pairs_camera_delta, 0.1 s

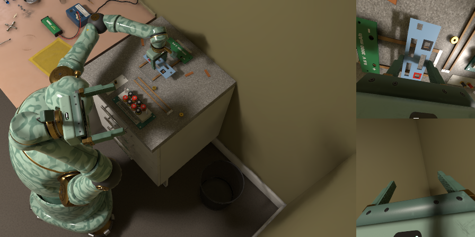R -150 -22 859, 97 -25 5, 25 88 -41, 110. L -92 -269 1755, -3 44 90, -73 60 -32, 59. Base. Camera 1508, 4 -45 -89

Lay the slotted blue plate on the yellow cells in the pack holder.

R: position x=+0 y=+0 z=+0 | L: position x=-26 y=+41 z=-41 rotation rx=-0.3 ry=-0.2 rz=+0.1 grip=-9 | base forward=+0 left=+0 turn_left=+0.0
